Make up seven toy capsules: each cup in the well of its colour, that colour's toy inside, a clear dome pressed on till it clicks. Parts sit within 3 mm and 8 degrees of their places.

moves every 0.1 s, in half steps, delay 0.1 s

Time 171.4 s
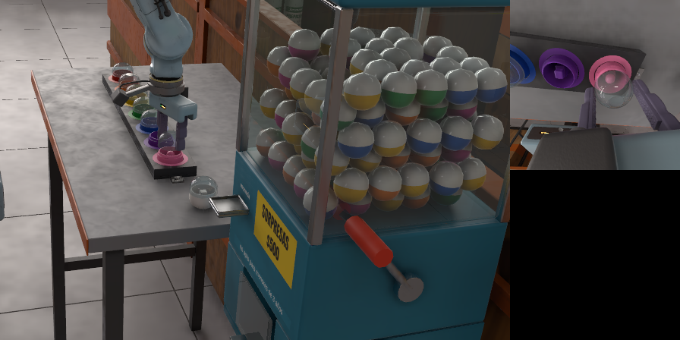C526 R469662616500600500564500423049e425544601

R500506500
R498514498
R498516498
R500516500
R500512502
R500508502
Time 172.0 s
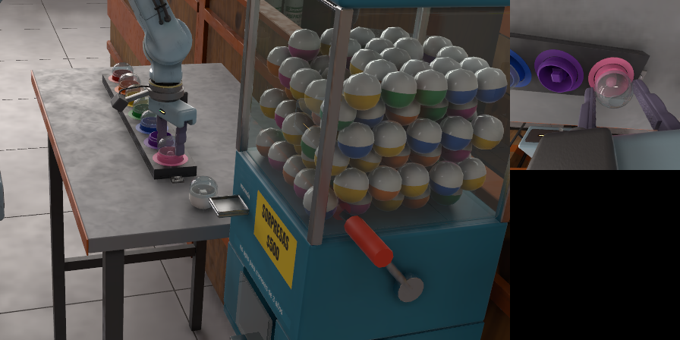C526 R469666616500600500564500423049e427546601

hold
R500504500502500502510
R500504500502500502507
hold
hold
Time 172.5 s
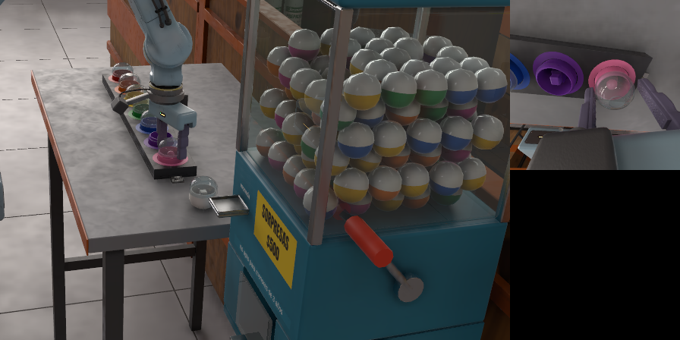C526 R469666616500600500564500423060e427546601

hold
R498500502
R497498505
R497498505
hold
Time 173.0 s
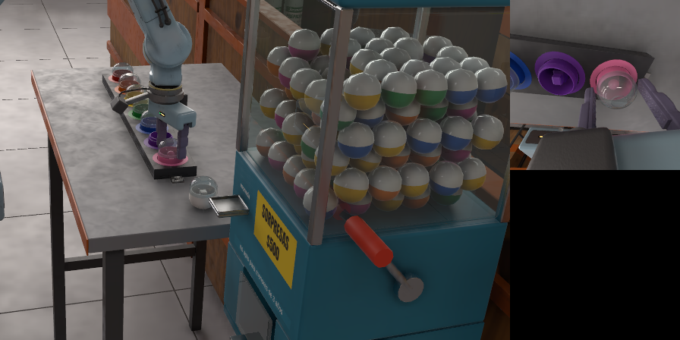C526 R468666617500600500564500423056e427546601

hold
hold
R500488500
R500474498
R501468496
R505472493500500500471
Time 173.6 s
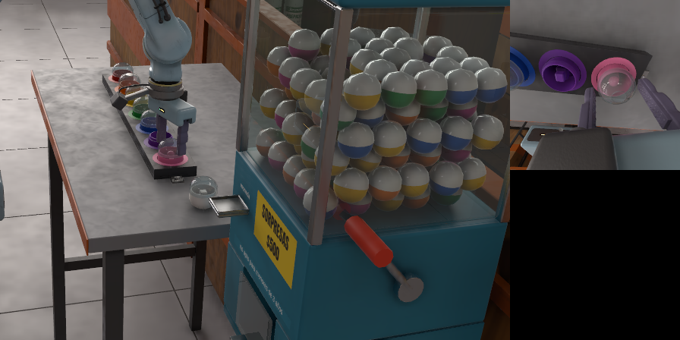C526 R468663616500600500564500423056e424544600

R510480490
R513488485500498500464
R515496482
R511500485
R507502492
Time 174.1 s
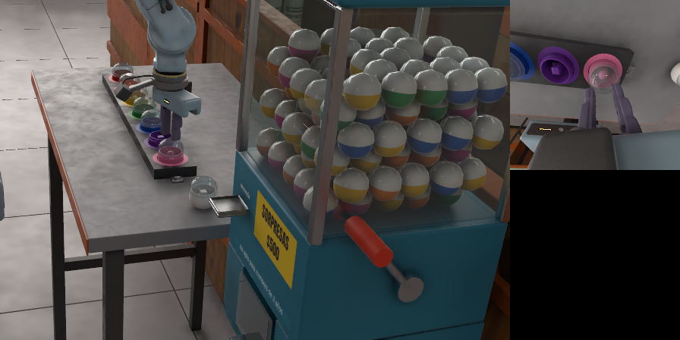C526 R471659613500600500565500424018e424543597

hold
hold
R500500500500502500495
hold
hold
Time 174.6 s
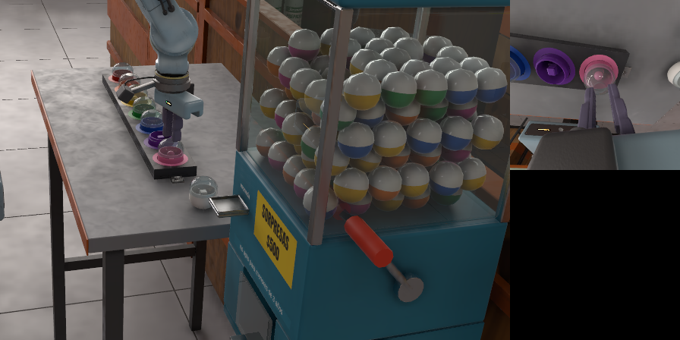C526 R472659612500600500564500423013e424543597

hold
R500502500
R500508500
R500514500
R500518500
R500522500
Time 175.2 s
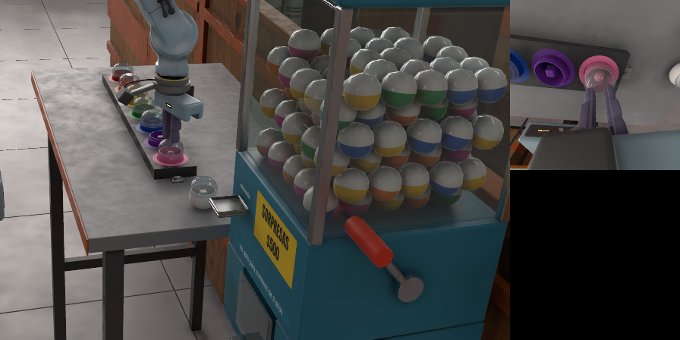C526 R472660612500600500564500423013e425544597

R500530500
R500536500
R500536500
hold
hold
